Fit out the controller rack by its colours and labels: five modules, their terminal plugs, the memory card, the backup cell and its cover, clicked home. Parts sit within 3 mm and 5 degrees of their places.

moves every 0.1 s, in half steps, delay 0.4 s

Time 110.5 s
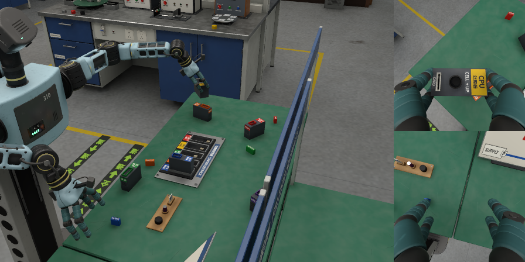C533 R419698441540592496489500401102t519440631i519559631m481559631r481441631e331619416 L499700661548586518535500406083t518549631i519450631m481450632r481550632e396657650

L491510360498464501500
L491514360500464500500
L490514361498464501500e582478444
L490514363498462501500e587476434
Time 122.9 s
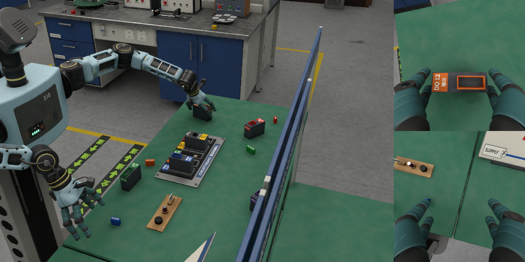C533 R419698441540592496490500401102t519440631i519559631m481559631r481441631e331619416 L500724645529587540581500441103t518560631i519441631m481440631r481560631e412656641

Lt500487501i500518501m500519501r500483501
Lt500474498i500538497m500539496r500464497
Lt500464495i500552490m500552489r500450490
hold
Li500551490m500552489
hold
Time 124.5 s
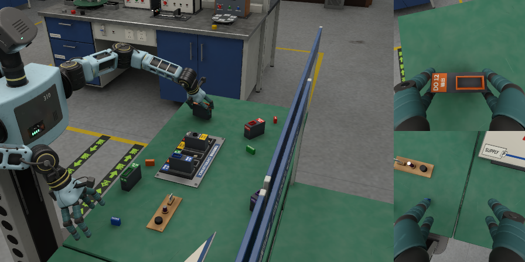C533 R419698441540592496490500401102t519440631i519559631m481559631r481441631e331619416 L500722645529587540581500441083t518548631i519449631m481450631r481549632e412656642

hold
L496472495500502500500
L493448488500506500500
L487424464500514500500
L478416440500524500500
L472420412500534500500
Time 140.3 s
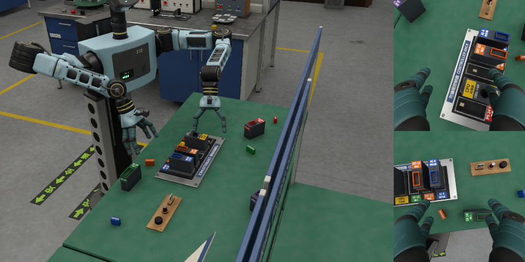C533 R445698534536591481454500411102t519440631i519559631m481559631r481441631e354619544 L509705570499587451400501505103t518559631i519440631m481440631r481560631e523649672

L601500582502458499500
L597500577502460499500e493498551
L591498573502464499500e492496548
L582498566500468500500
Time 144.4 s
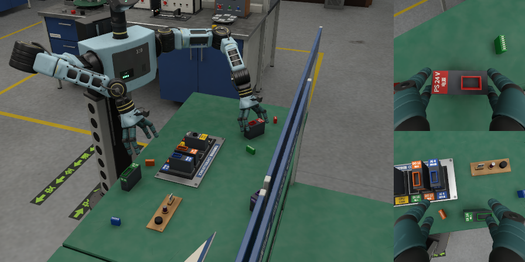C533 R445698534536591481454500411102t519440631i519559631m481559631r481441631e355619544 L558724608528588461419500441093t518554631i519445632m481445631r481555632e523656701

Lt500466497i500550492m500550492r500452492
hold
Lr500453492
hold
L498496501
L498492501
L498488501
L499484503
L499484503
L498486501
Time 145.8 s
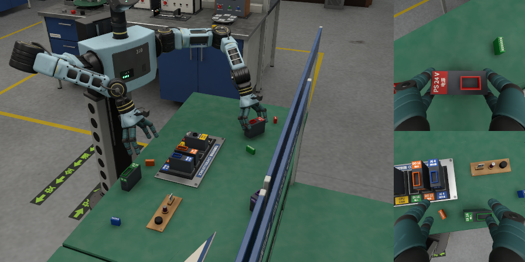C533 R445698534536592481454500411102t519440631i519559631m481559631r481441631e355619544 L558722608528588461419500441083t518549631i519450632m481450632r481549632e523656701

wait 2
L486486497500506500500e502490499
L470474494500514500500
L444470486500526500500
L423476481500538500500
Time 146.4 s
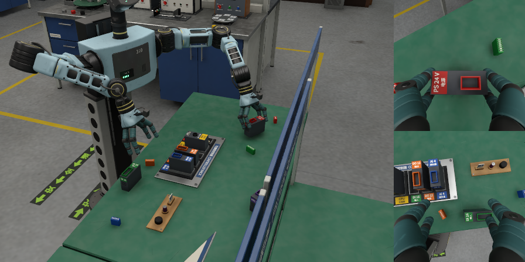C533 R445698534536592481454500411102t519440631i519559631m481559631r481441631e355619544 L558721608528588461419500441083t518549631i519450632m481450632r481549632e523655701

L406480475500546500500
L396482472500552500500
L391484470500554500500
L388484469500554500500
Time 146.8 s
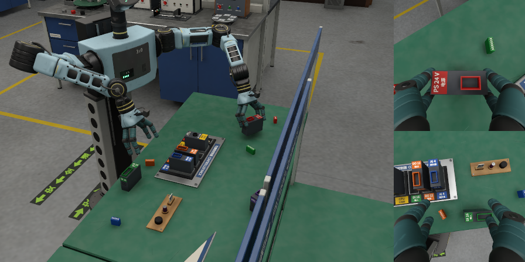C533 R445698534536592481454500411102t519440631i519559631m481559631r481441631e355619544 L554718607525588459415500447083t518549631i519450632m481450632r481549632e523654702

L388484467500556500500e506492475
L388482469500554500500e505488468
L393482469500552500500
L400486473501548502500
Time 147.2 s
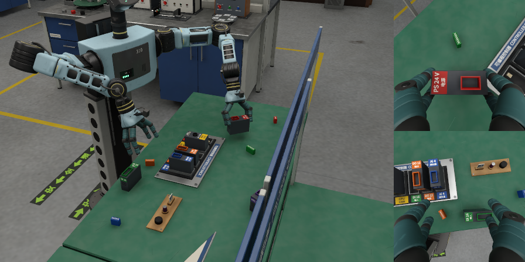C533 R445698534536592481454500411102t519440631i519559631m481559631r481441631e355619544 L537715602513588454404500474083t518549631i519450632m481450632r481549632e523653702

L410490475501544502500
L422496478500540500500
L436506483500532500500
L451516488500524500500
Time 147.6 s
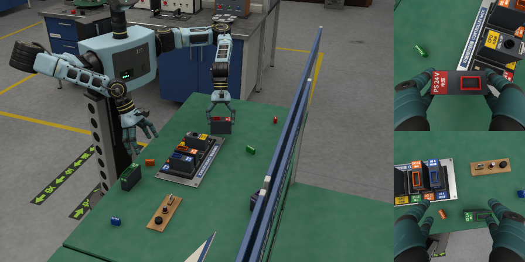C533 R445699534536592481454500411102t519440631i519559631m481559631r481441631e355619544 L517713596498588452400501505083t518549631i519450632m481450632r481549632e524652698

L470522494498514501500
L484522497498508501500
L494518500
hold
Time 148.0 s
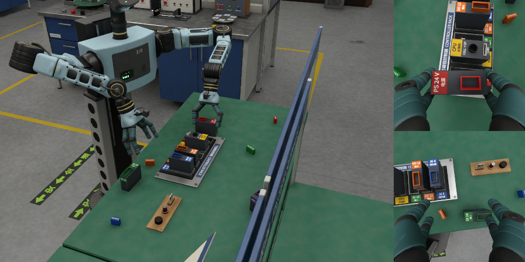C533 R445698534536592481454500411102t519440631i519559631m481559631r481441631e354619544 L503712592487588455404501529083t518549631i519450632m481450632r481549632e524652691

hold
hold
hold
hold
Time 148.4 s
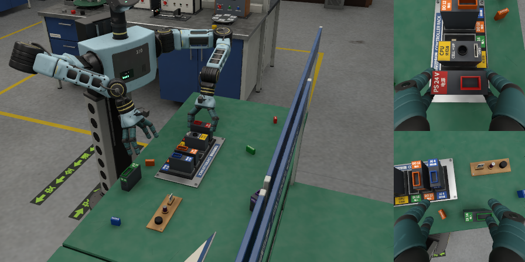C533 R445698534536592481454500411102t519440631i519559631m481559631r481441631e354619544 L499716591483588455407501536083t518549631i519450632m481450632r481549632e525654689

hold
hold
L499498503
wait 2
L499502503501500502500
L499504504
L499506504
L499506504
L499508503
L499508503
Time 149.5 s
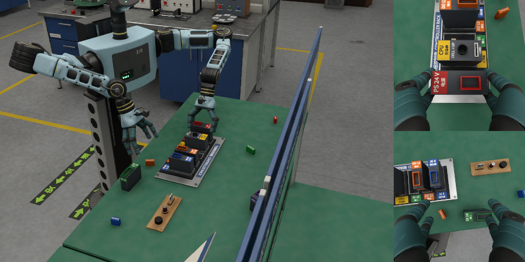C533 R445698534536592481454500411102t519440631i519559631m481559631r481441631e354619544 L499717591483588455407500536083t518549631i519450632m481450632r481549632e525654689

L498508501
L499506503
L499506503
hold
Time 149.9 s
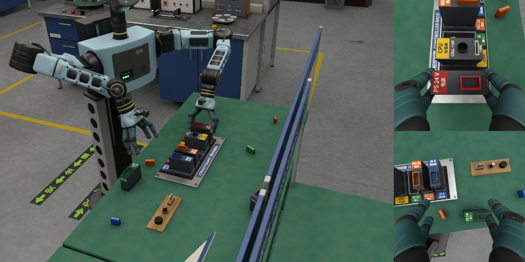C533 R445698534536592481454500411102t519440631i519559631m481559631r481441631e354619544 L499718591483588456407500536083t518549631i519450632m481450632r481549632e525655689

hold
hold
hold
L499512503
L499518503
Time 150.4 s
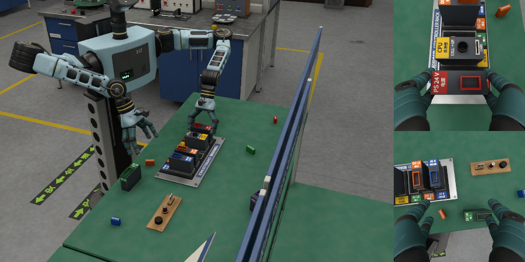C533 R445698534536591481454500411102t519440631i519559631m481559631r481441631e354619544 L499719591483588455407500536083t519549631i519450632m481450632r481549632e525655689

L499522503
L499524503
L499528503
L499528503
L499528503
L499520503
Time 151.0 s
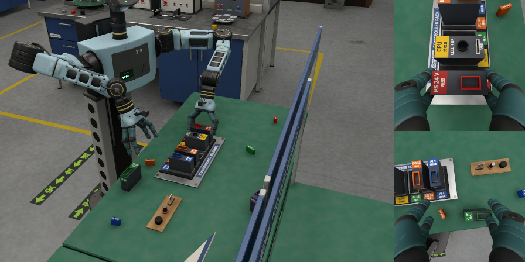C533 R445698534536591481454500411102t519440631i519559631m481559631r481441631e355619544 L499720591483588455407500536083t519549631i519450632m481450632r481549632e525655689

L499514503
L499506503
L499502503
L499498503
hold
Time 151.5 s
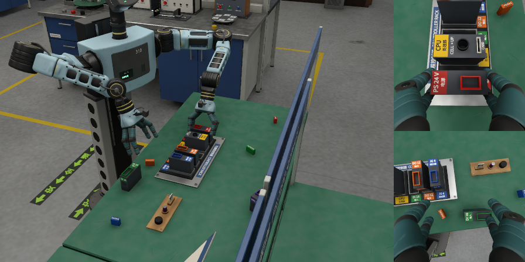C533 R445698534536591481454500411102t519440631i519559631m481559631r481441631e355619544 L499721591483588455407500536083t519549631i519450632m481450632r481549632e525656689

L499498503
hold
hold
hold
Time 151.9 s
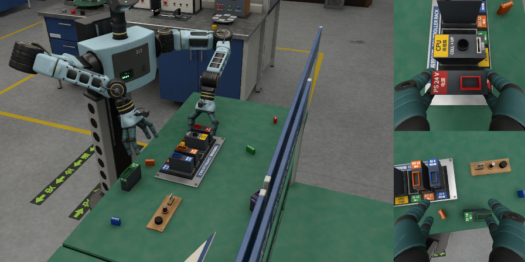C533 R445698534536592481454500411102t519440631i519559631m481559631r481441631e355619544 L499721591483588456407500536083t519549631i519450632m481450632r481549632e525656689

hold
hold
L499498504
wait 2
Lt500476498i500538496m500538496r500463496
Lt500492501i500513501m500513501r500487501
Lt500501500i500499500m500499500r500501500
Lt500503500i500497500m500497500r500503500
Lt500505500i500495500m500495500r500505500
Lt500508500i500493500m500493500r500507500
L501500502t500506500i500495500m500495500
Lt500503500i500499500m500498500r500503500
Lr500501499
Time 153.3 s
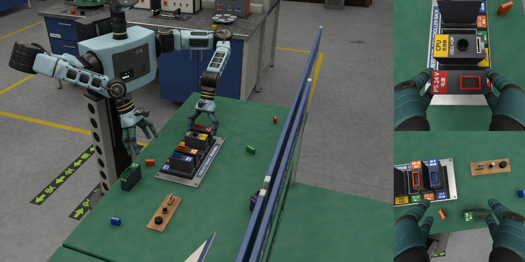C533 R445698534536591481454500411102t519440631i519559631m481559631r481441631e354619544 L499721591483588456407500536088t519551631i519447631m481447631r481551632e525656689

hold
hold
R496500501 L496474501
R493502498 L499450503500498500500e498476501
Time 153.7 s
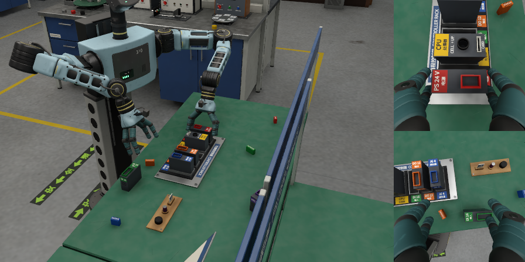C533 R445698534536591481454500411102t519440631i519559631m481559631r481441631e354619544 L500721592483588456407500536100t519558631i519441631m481441631r481558632e525656689

R492502496 L499424504501494502500
R490504497499498498500 L502416506502486506500t500494500i500505500m500505500r500494500
R490504495 L509432512504470511500t500488500i500511499m500511499r500487500
R490504495 L516456520507450519500t500488500
R489504493 L520480525508436523500t500488500i500510500m500511500r500488500
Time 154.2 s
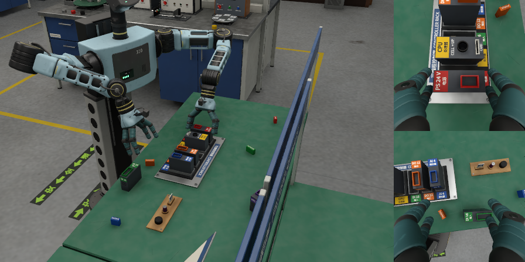C533 R445699534536592481454500411102t519440631i519559631m481559631r481441631e354619544 L500718592483588456407500536099t519558631i519443632m481442631r481558631e525654690

R490504495 L521490528510430526500t500488500i500512500m500512500r500488500
R487506494499498498500 L523494528510428526500t500488500i500512500m500513500r500488500
R487506494 L523494528508426527500t500488500i500512500m500512500r500488500e494492525
R486506492 L523494528508426527500t500488500i500512500m500512500r500488500
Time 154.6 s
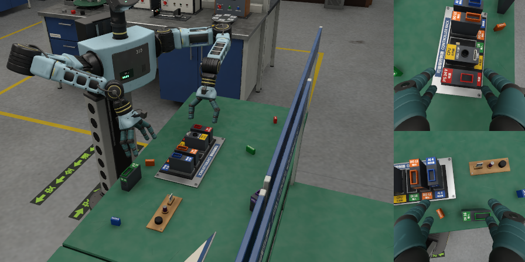C533 R443699533537591482454500411102t519440631i519559631m481559631r481441631e352621544 L501706593485588455402493520081t519548631i519451631m481450631r481548631e524650693

R484506491497500499500 L521492528506426528500t500488500i500512500m500512500r500488500
R484506491 L521494528505426526500t500495500i500512500m500512500r500489500
R484506491497498499500 L523494528503426526500t500495500i500505500m500505500r500495500
R486506490 L523494528503426526500t500497500i500506500m500505500r500495500
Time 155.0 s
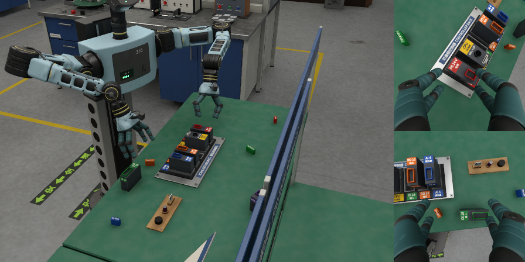C533 R442700532537591482455501411102t519440631i519559631m481559631r481441631e349623544 L505704598490588454405478477054t519534631i519463631m481463631r481536631e523649698

R486506492499498498500 L523494528503426526500t500495499i500506499m500505499r500495499
R486508492 L523494528501424527500t500487495i500520493m500520493r500481493
R485506493 L521494528501424527500t500495499i500507498m500507498r500493498
R485506493499498498500 L521494528500426528500t500503501i500497501m500498501r500503501e491496522
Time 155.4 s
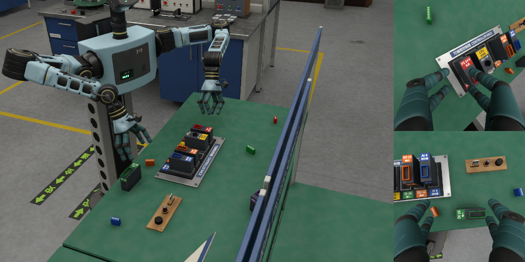C533 R439702530538590481456500410102t519440631i519559631m481559631r481441631e346625544 L509703602496589454429465438032t519524631i519476631m481475631r481524631e522649703

R486506492 L521494528499426526500
R487506494 L522494526499426526500
R487506494 L523494528499426526500
R489506493497500499500 L523494528497426527500
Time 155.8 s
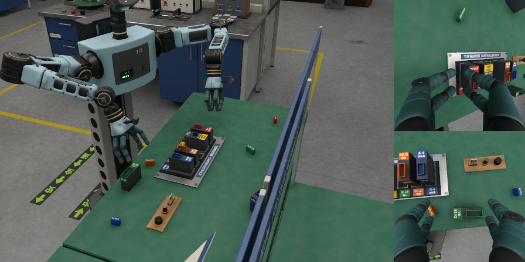C533 R437703528539590481457500410102t519440631i519559631m481559631r481441631e343628544 L514702607502589455470458415009t519514628i519488628m481487628r481512628e521650708

R489506493 L523494528496424525500
R490506495 L521494528494424525500
R490506495 L521494528494424525500
R490506495500498500500 L523494528494426524500
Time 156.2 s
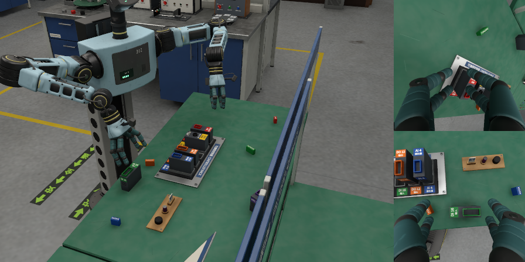C533 R435704527540590482457501410102t519440631i519559631m481559631r481441631e340631545 L518702612507590457517456412025t519521631i519480631m481480631r481520631e519650712

R490506497 L522494526494426524500
R492506496 L522494526492426524500
R493508498499500498500 L520494527489424523500
R493506498 L523494528489424523500
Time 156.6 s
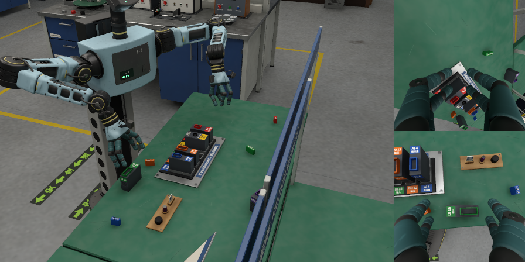C533 R433706526541589481457500410102t519440631i519559631m481559631r481441631e339633545 L522701616513590459560460431025t519521631i519480631m481480631r481520631e518650716

R494506500 L523494528489424523500
R496506499 L523494528489424523500
R497508499 L523494528489426521500
R497508499 L520494527489428521500
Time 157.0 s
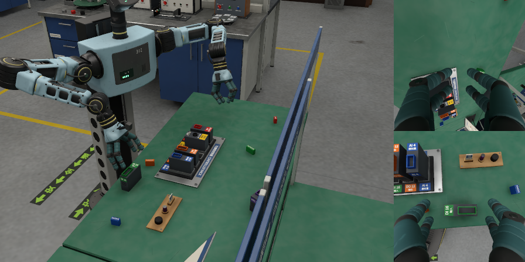C533 R432707525541589481458500409102t519440631i519559631m481559631r481441631e338634545 L526700621517590461589469467025t519521631i519480631m481480631r481520631e516651719

R496506501 L520494525490432519500
R496506501 L517494524489438517500
R499504503 L516494520490446514500
R499504503 L513496517491454512500
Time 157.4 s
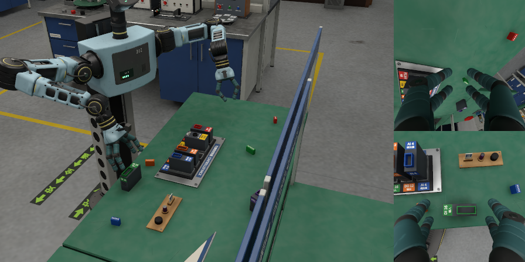C533 R432708524542589481458500409102t519440631i519559631m481559631r481441631e337634546 L531699625522591464597481512025t519521631i519480631m481480631r481520631e515652721

R498504501 L511496513495464508500
L508498510496474506500
L505498507498482505500
R499500503 L502498506497488503500
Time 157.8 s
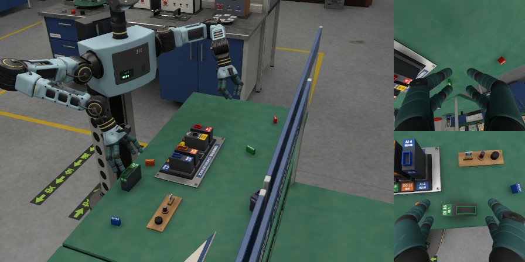C533 R432709524542589481458500409102t519440631i519559631m481559631r481441631e337635545 L534698629525591467587493549025t519521631i519480631m481480631r481520631e513652723

R499502503
hold
hold
hold
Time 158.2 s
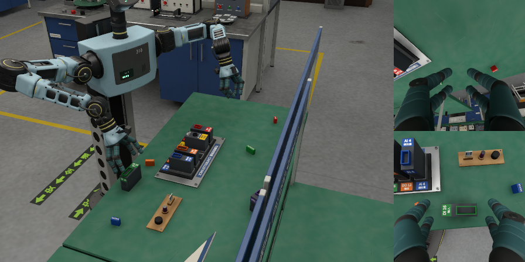C533 R432710524542589481458500409102t519440631i519559631m481559631r481441631e337635545 L536698631527591470577499564025t519521631i519480631m481480631r481520631e513652724

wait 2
R498510501
R498522501
R497534499
R498540501500498500500
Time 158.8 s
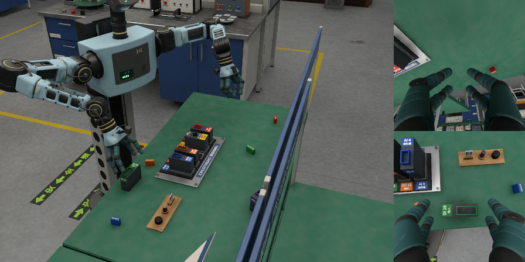C533 R432710524542589481458500409102t519440631i519559631m481559631r481441631e338635545 L536698631527591469575500566025t519521631i519480631m481480631r481520631e513652724

R498542501
R498540501
R498534501
R498528501
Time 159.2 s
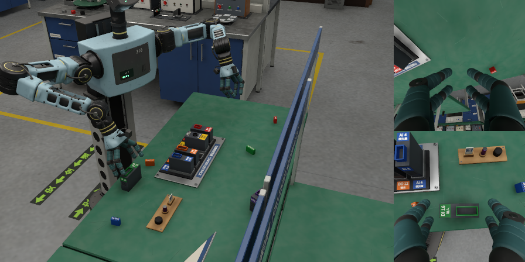C533 R432715524542589481458500409102t519440631i519559631m481559631r481441631e338637544 L536698631527591469575500566025t519521631i519480631m481480631r481520631e513652724

R499520503
R497516503
hold
hold
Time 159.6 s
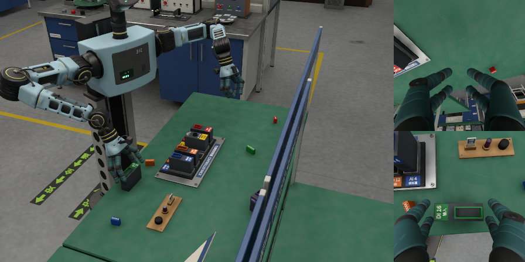C533 R432722524541589481459500409102t519440631i519559631m481559631r481441631e339642542 L536698631527591469575500566025t519521631i519480631m481480631r481520631e513652724

R498500501
Rt500506500i500495500m500495500r500505500
Rt500512500i500489500m500489500r500511500
Rt500512500i500489500m500489500r500511500
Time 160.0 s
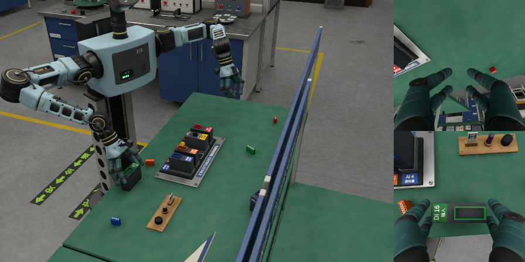C533 R432724524542589481459500409102t519440631i519559631m481559631r481441631e340643542 L536698631527591469575500566025t519521631i519480631m481480631r481520631e513652724

Rt500502500i500497500m500497500r500503500
Rt500512501i500480501m500480501r500519501
Rt500525500i500460497m500461497r500538497
Rt500533497i500450492m500451492r500549492
hold
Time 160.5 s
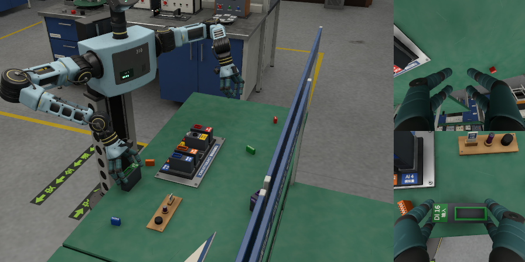C533 R432724524542589481459500409087t519449631i519552631m481552631r481448631e340643542 L536698631527591469575500566025t519521631i519480631m481480631r481520631e513652724

hold
R498496501
R498492501
R498486501
R499482503
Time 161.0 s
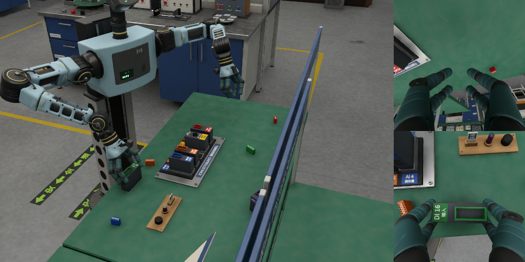C533 R432724524542589481459500409083t519451631i519550632m481549632r481451632e340643542 L536698632527591469575500566025t519521631i519480631m481480631r481520631e513652724

R499484503r500537493
R497488503
hold
R498496501
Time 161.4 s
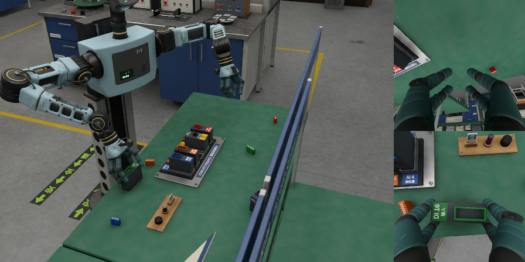C533 R432723524542589481459500409083t520450631i519549632m481548632r481457633e339643542 L536698631527591469575500566025t519521631i519480631m481480631r481520631e513652724

hold
hold
hold
R497476503e499484504
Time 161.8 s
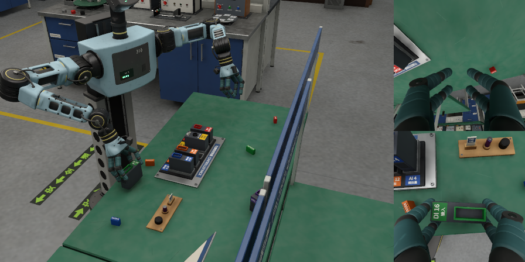C533 R432721524542589481459500409083t520450631i519549632m481548632r481457633e338643542 L536698631527591469575500566025t519521631i519480631m481480631r481520631e513652724

R497454503
R499434503
R498426501
R498428501
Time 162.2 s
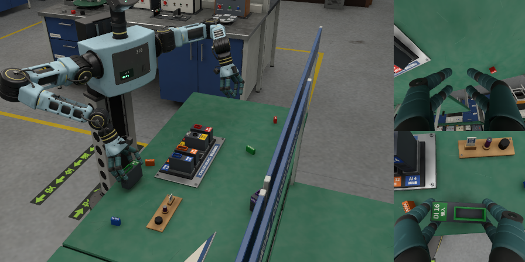C533 R432721524542589481459500409083t520450631i519549632m481548632r481457633e339643542 L536698631527591469575500566025t519521631i519480631m481480631r481520631e513652724

R498436501i501452491m501455491r501537493
R496450501i501452491m501455491r501537493
R499462503i501452491m501455491r501537493
R499476503i501452491m502455491r502537493
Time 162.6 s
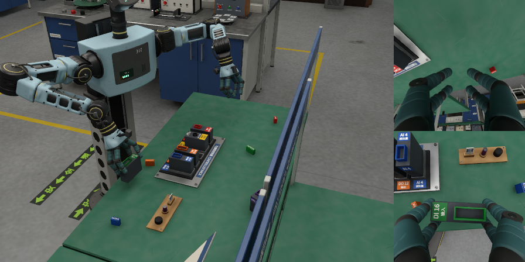C533 R432712524542589481459500409083t520450631i519549632m481548632r481457633e337637544 L536698631527591469575500566025t519521631i519480631m481480631r481520631e513652724

Ri502452491m502455491r502537493
Ri502452491m502455491r502537493
Ri502452491m502455491r502537493
Ri502452491m502455491r502537493
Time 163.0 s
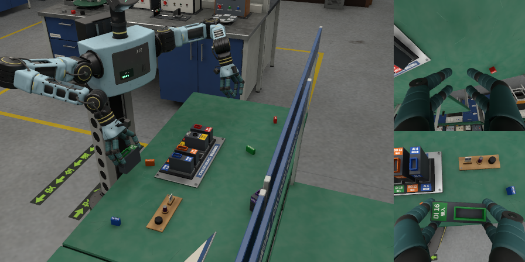C533 R432703524542589481459500409083t520450631i519549632m481548632r481457633e336633547 L536698631527591469575500566025t519521631i519480631m481480631r481520631e513652724

Ri502452491m502455491r502537493
Ri502452491m502455491r502537493 B498502504
Ri502452491m502455491r502537493 B493507516
Ri502452491m502455491r502537493 B485514532
Ri502452491m502455491r502537493 B476521546
R498492511t498532497i502452491m502455491r502537493 B470526557
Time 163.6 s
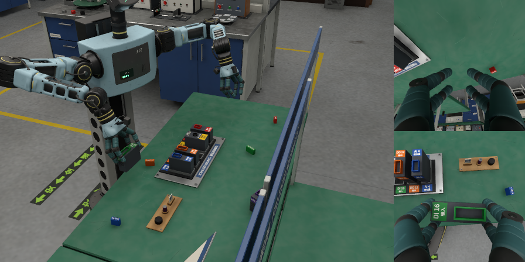C533 R432701524542589481459500409083t520450631i519549632m481548632r481457633e336633547 L536698631527591469575500566025t519521631i519480631m481480631r481520631e513652724

Ri502452491m502455491r503537493 B467529565
Ri503452491m503455491r503537493 B467529567
Ri503452491m503455491r503537493 B468527563
Ri503452491m503455491r503537493 B472524556
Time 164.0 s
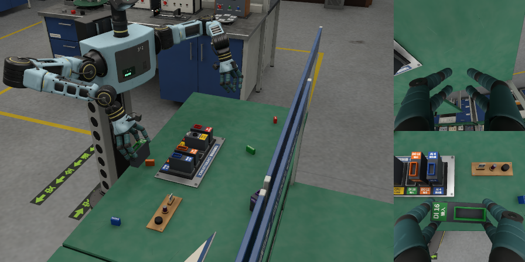C533 R442702535543589486467501406083t520450631i519549632m481548632r481457633e345633550 L537698651529592472569500572025t519521631i519480631m481479631r481520631e505652742

Ri503452491m503455491r503537493 B478520545
Ri503452491m503455491r503537493 B485514531
Ri503452491m503455491r503537493 B493506514
Ri503452491m503455491r503537493
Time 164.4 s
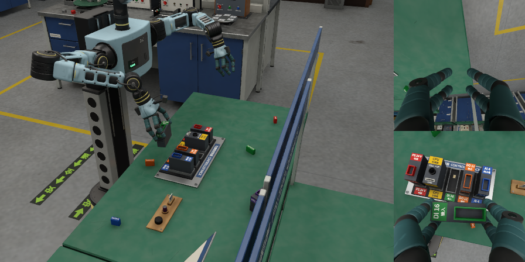C533 R462701565545589494486500401083t520450631i519549632m481548632r481457633e364633559 L532698698534591478553500585025t519521631i519480631m481479631r481520631e483652779

Ri503452491m503455491r503537493
Ri503452491m503455491r503537493
Ri503452491m503455491r503537493
Rt497532497i503452491m503455491r503537493
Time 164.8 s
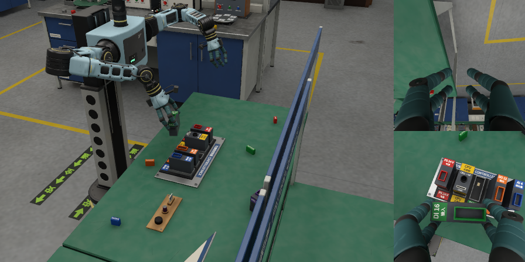C533 R470701581546589498496499400083t520450631i519549632m481548632r481457633e372633565 L526698720536591481545501589025t519521631i519480631m481479631r481520631e469652796

Ri503452491m503455491r503537493
Ri503452491m503455491r504537493
Ri503452491m504455491r504537493
Ri504452491m504455491r504537493
